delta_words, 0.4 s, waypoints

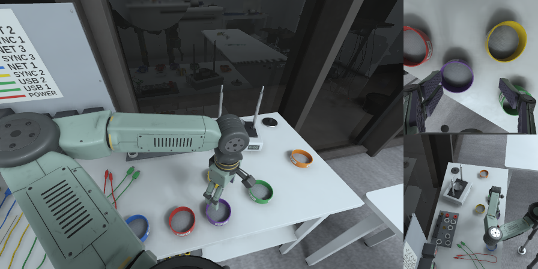R 65 506 294, 0 100 1, 65 -1 76, 97. Base. Head -12 42. Camera 1355, 0 67 74, 100 0 0

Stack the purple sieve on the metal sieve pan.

R left 11 down 6 near 37 tipnear 1 B500500500
